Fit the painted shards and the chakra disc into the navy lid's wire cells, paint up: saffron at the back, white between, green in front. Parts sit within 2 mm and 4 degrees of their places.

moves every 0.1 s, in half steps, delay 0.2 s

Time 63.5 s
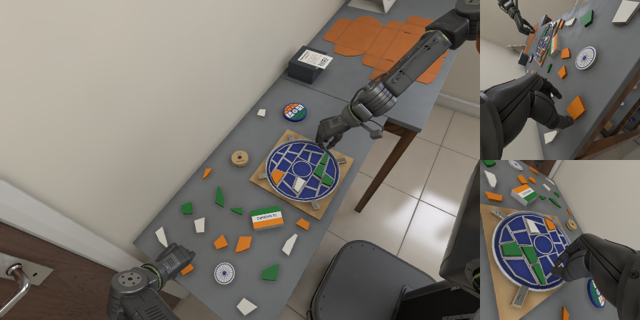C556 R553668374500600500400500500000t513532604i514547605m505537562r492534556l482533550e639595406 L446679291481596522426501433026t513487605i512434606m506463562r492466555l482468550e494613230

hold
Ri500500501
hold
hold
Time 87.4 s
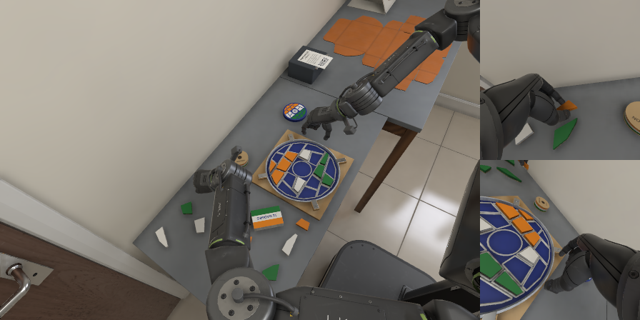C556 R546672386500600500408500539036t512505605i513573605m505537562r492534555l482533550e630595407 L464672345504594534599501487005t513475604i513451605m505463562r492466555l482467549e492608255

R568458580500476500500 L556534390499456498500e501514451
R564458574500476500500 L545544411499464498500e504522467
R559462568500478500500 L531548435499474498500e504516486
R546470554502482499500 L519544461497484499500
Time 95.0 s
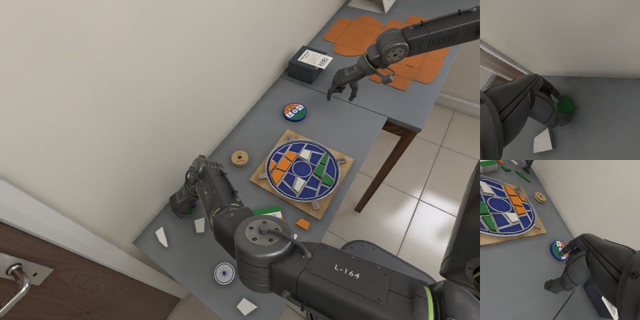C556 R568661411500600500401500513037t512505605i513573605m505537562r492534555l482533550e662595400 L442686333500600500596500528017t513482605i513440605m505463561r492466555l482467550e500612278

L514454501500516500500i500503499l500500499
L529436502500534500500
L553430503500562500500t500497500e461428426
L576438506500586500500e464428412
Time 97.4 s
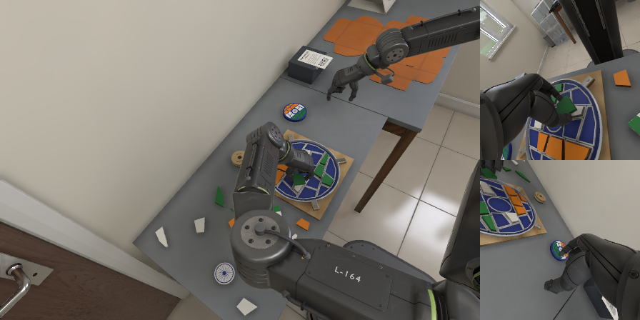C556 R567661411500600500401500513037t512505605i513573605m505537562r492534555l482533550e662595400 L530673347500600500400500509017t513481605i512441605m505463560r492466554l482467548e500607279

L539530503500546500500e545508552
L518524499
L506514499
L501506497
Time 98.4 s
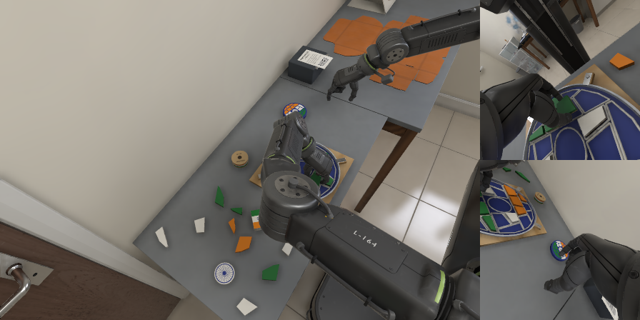C556 R567661411500600500401500513037t512505605i513573605m505537562r492534555l482533550e662596400 L541680348500600500413500549017t513481605i512441605m505463560r492466554l482467548e511607296

L498512501501500502500
L498516501e507522500
L500514500t500498500i500502500
Lt500499500i500501500
L501504497t500501500i500499500
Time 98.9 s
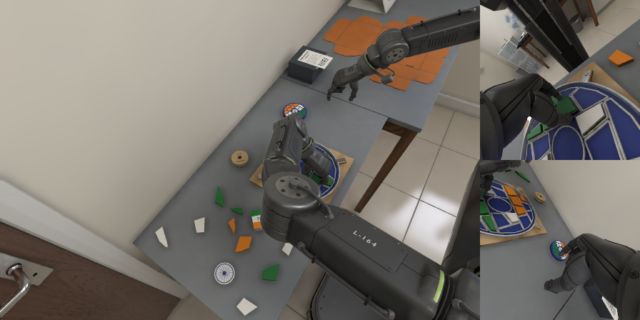C556 R568661411500600500401500513037t512505605i513573605m505537562r492534555l482533550e662595400 L540682349500600500413500549017t513481605i512441605m505463560r492466554l482467548e512608296

Lt500501500i500499500
Lt500502500i500498500
Lt500503500i500497500
hold
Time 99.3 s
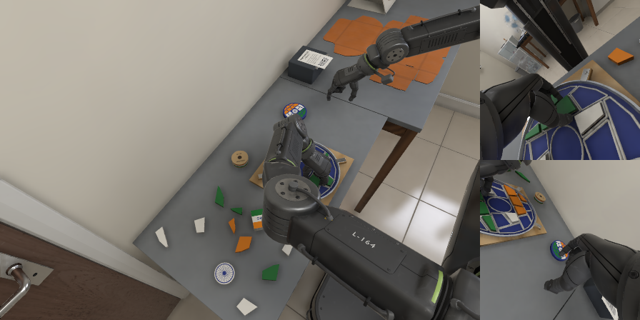C556 R567661411500600500401500513037t512505605i513573605m505537562r492534555l482533550e661595400 L540683349500600500413500549018t513483605i512439605m505463560r492466554l482467548e512610296

Lm500500501r500500501l500500501
Lm500500502
L501488497r500500502l500500501
L498476497500498500500t500502500i500498500l500500501e495482499
L483460491500488500500t500507500i500493500m500500501e481460488
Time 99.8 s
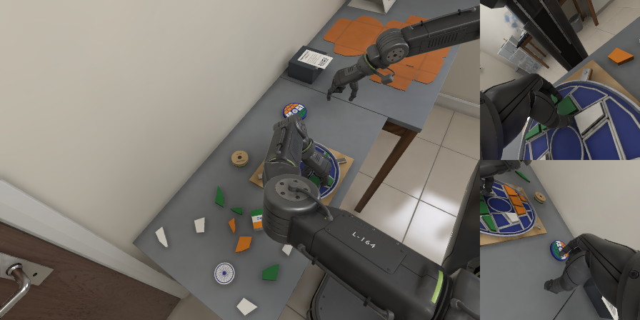C556 R567661411500600500401500513037t512505605i513573605m505537562r492534555l482533550e661595400 L540682349500600500413500549023t512485605i512436605m505463561r492466555l482467549e512610296

L465452484500474500500e466452469
L433452472500452500500e447450441
L407458464502432499500e434460411
L381470456501414497500e429478388
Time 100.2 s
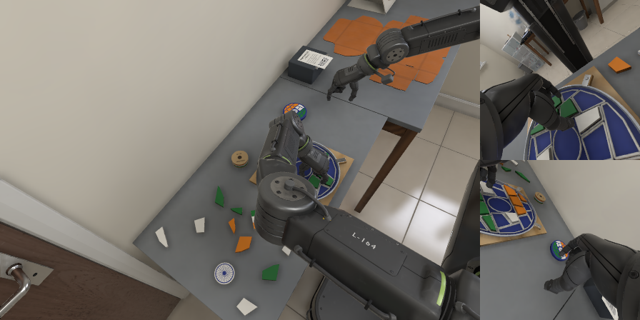C556 R568661412500600500401500513037t512505605i513573605m505537562r492534555l482533550e662595400 L537677348499600500409499541031t512491605i512430605m505463562r492466556l482467550e509605294

L369482452501402497500
L361492450499398498500
L360498448500396500500
L360498448500396500500e468494387
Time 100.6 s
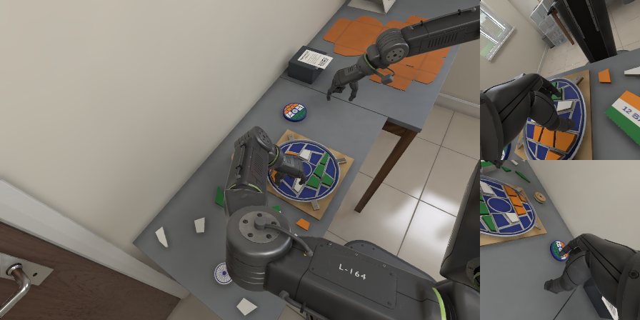C556 R567661411500600500401500513037t512505605i513573605m505537562r492534555l482533550e661595400 L518672341500600501400500493033t512492605i512430605m505463562r492466556l482467550e498600277

L359498446500396500500e477486395
L357498447500396500500e486482406
L357498447500396500500
L358502449501394502500
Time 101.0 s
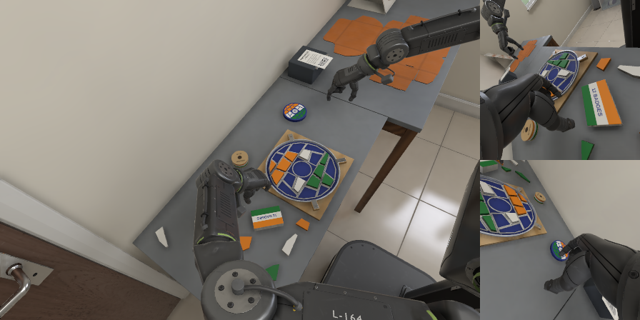C556 R567661411500600500401500513037t512505605i513573605m505537562r492534555l482533550e662595400 L494672333500600500422500438033t512492605i512430605m505463562r492466556l482467550e492599257

L361506450501396502500
L369514452501402502500e500504456
L381518456501412502500e500510472
L404526464501430502500e500512488
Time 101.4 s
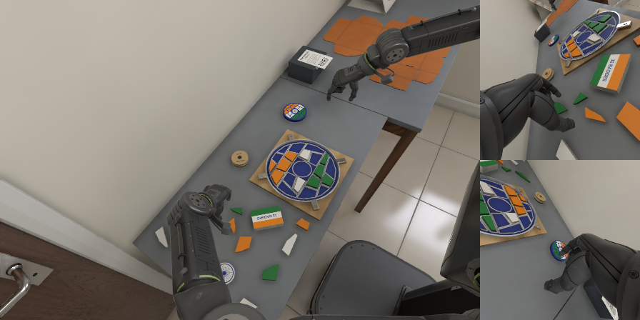C556 R567661411500600500401500513037t512505605i513573605m505537562r492534555l482533550e661595400 L471672324501600500471500404033t512492605i512430605m505463562r492466556l482467550e491597244

L431528473501448502500
L460526484499470503500
L484520493
L497512499
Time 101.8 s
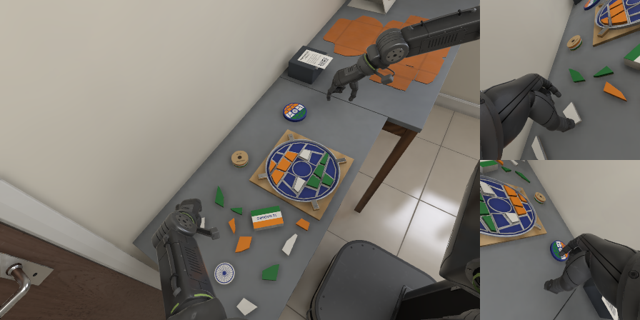C556 R567661411500600500401500513037t512505605i513573605m505537562r492534555l482533550e662595400 L454677318501600501513501401033t512492605i512430605m505463562r492466556l482467550e491598240

hold
hold
hold
hold
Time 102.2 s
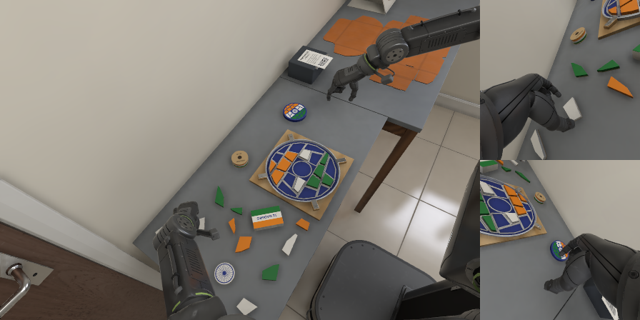C556 R567661411500600500401500513037t512505605i513573605m505537562r492534555l482533550e662595400 L454679318500600500514500401033t512492605i512430605m505463562r492466556l482467550e491599241

hold
hold
L503498501
hold
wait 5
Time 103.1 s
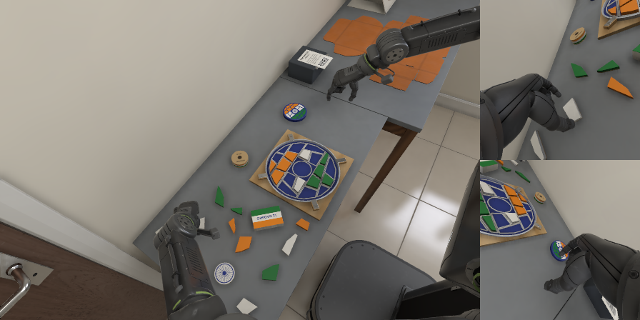C556 R567661411500600500401500513037t512505605i513573605m505537562r492534555l482533550e662595400 L454679319500600500514500401033t512492605i512430605m505463562r492466556l482467550e491599241

L501522497
L500542496
L500548496
L499534498t500497500i500503500
Lt500495500i500505500
L502504499500500500500
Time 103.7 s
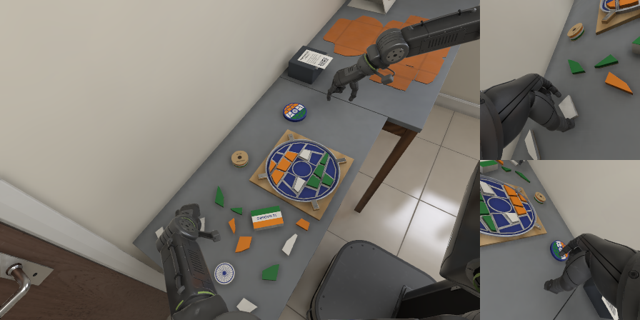C556 R567661411500600500401500513037t512505605i513573605m505537562r492534555l482533550e662595400 L454684319500600500514500401033t512492605i512430605m505463562r492466556l482467550e491603242

Lt500496500i500505500
Lt500496500i500505500
Lt500499500i500502500
L502498499r500500499
L502488499m500500499
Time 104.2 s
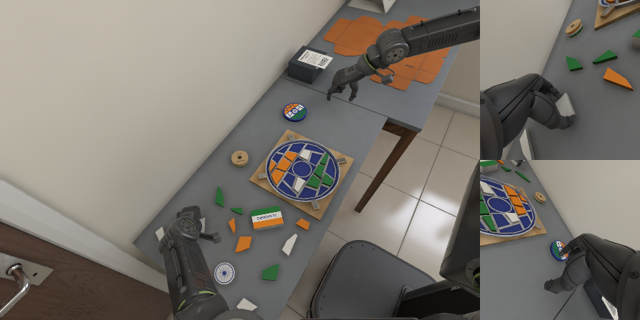C556 R567661411500600500401500513037t512505605i513573605m505537562r492534555l482533550e662595400 L453686319500600500514500401025t512487605i512436606m505463562r492466556l482467550e491605243

L504476500l500500499
L518452508500504500500t500498500i500502500r500500499
L540436521500508500500t500497500m500500499e496446498
L571432537500514500500e498442504
L600440555500520500500e501442513
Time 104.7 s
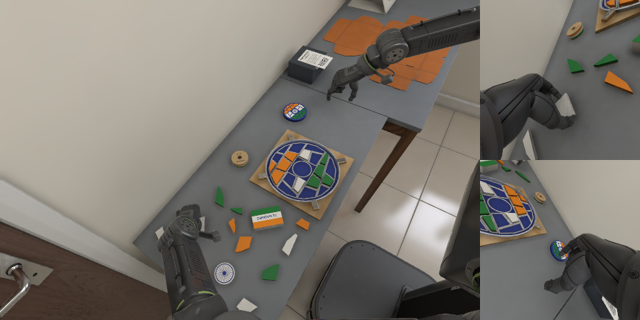C556 R567661411500600500401500513037t512505605i513573605m505537562r492534555l482533550e662596400 L455682319500600500513500401025t512487605i512436606m505463561r492466554l482467549e491600242

L626458567499524498500i501503499e500464528
L641474577499528498500e502470547
L650488581501530497500e502490559
L651494583502532499500e506490573
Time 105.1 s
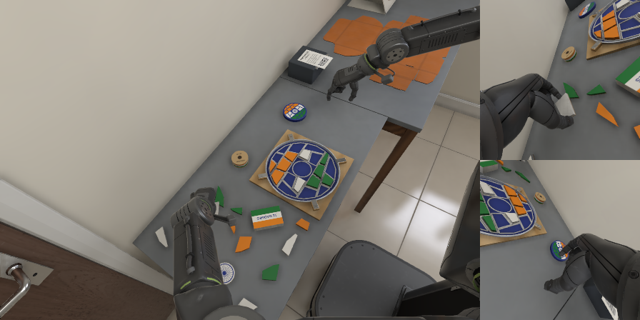C556 R567661411500600500401500513037t512505605i513573605m505537562r492534555l482533550e662595400 L468673327499600500504500400025t512487605i512436605m505463561r492466554l482467549e491592244

L654498583502532499500
L654498583500532500500
L654498583500532500500
L653498582502530499500e535490614
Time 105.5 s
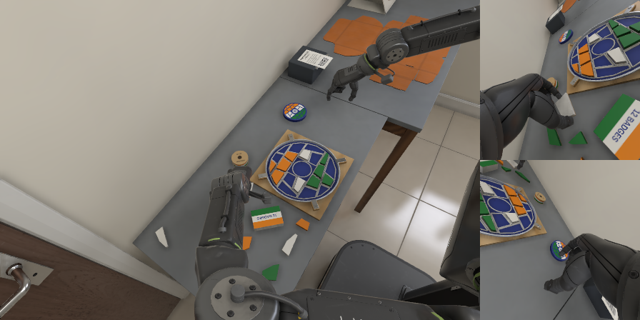C556 R567661411500600500401500513037t512505605i513573605m505537562r492534555l482533550e662595400 L493672341500600500486500401025t512487605i513436605m505463561r492466554l482467549e492589255

L653502582502530499500e542500615
L652508580502530499500e543524605
L641516574502530499500e536564585
Re498500501 L628522568502526499500e535586567
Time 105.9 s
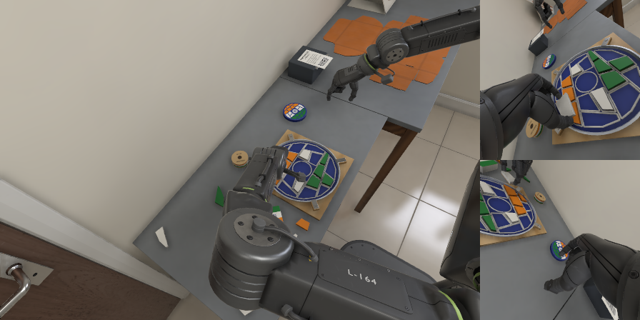C556 R567661411500600500401500513037t512505605i513573605m505537562r492534555l482533550e662595400 L521672357500600500467500406025t512487605i513436605m505463561r492466554l482467549e499587278

L600528552502520499500e534582557
L573534538502514499500e533564548
L541528522
L519522509
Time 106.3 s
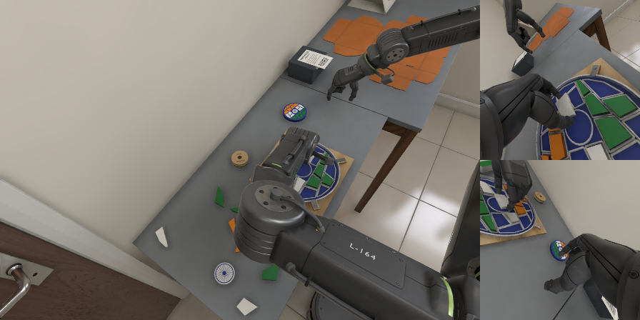C556 R567661411500600500401500513037t512505605i513573605m505537562r492534555l482533550e661595400 L540675368500600499454499411025t512487605i513436605m505463561r492466554l482467549e503597287

hold
hold
hold
hold
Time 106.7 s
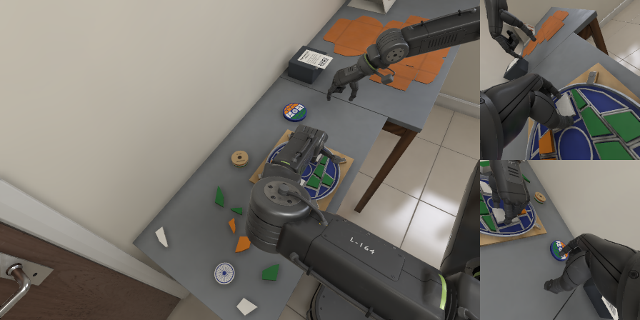C556 R567661411500600500401500513037t512505605i513573605m505537562r492534555l482533550e662596400 L545680371500600500451500413025t512487605i513436605m505463561r492466554l482467549e506602290

hold
L500498496
hold
L499498494
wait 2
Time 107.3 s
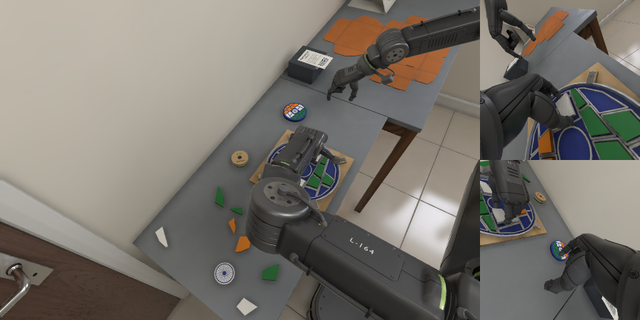C556 R567661411500600500401500513037t512505605i513573605m505537562r492534555l482533550e662596400 L545680371500600500452500413025t512487605i513436605m505463561r492466554l482467549e506602290

L501500497
hold
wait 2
L501498497
hold
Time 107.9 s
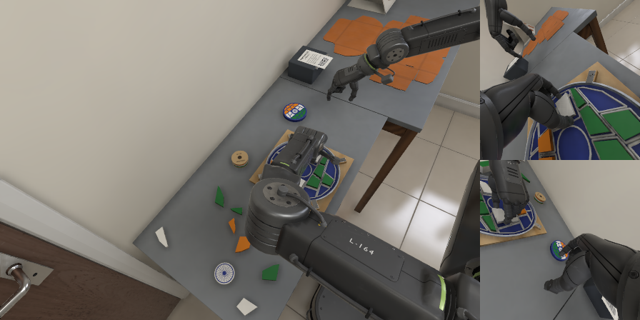C556 R567661411500600500401500513037t512505605i513573605m505537562r492534555l482533550e662596400 L545680371500600500452500413025t512487605i513436605m505463561r492466554l482467549e506602290

hold
L500504500
L498512501
L498516501
L497514499t501498499i500502500
L501508497t500499500i500501500
L501504497t500501500i500499500
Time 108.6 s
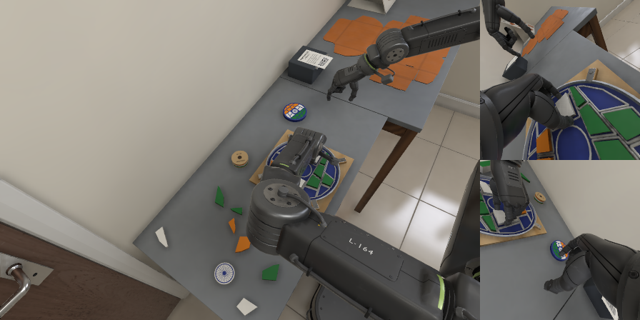C556 R567661411500600500401500513037t512505605i513573605m505537562r492534555l482533550e662596400 L544682371500600500452500413025t512487605i513436605m505463561r492466554l482467549e506604290

Li500499500
Lt500502500i500498500
Lt500503500i500497500
hold
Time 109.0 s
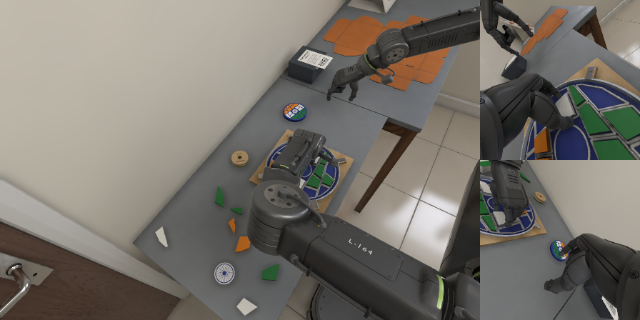C556 R567661411500600500401500513037t512505605i513573605m505537562r492534555l482533550e662596400 L544683371500600500452500413027t513488605i513434605m505463561r492466554l482467549e506605290

Lm500500501r500500501l500500501
L501496497i500499500
L501488497m500500501
L501476495t500497499i500503500m500500501
L497460479t500496499i500505500
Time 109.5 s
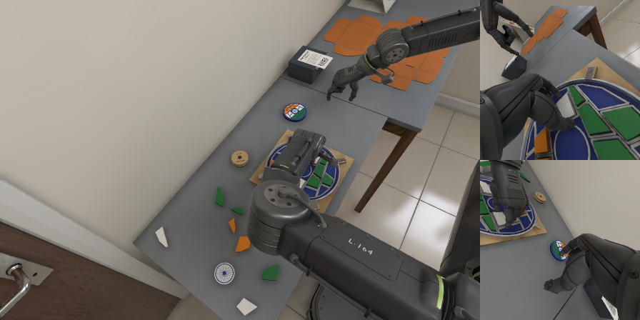C556 R567661411500600500401500513037t512505605i513573605m505537562r492534555l482533550e662596400 L544683371500600500452500413030t512491605i513432605m505463561r492466555l482467549e506605290

L490450459500502500500t500495500i500505500
L478450427500504500500t500496500i500504500e460450444
L471458399500506500500t500496500
L464472372498508501500t500499500
